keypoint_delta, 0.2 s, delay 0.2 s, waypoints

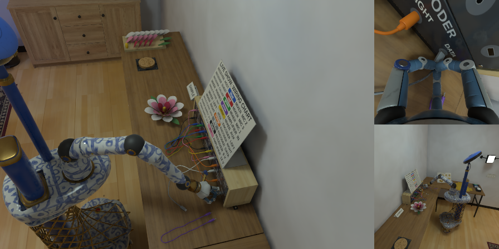R 231 1383 753, 74 66 12, 44 -33 -83, 0, tips 0 -10 133, 4 2 131, -8 6 134. Base. Camera 1430, 4 74 67, 100 -5 0

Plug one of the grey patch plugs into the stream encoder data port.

R507501509501501496505495489t500512492i487493489m516490486 B500500500
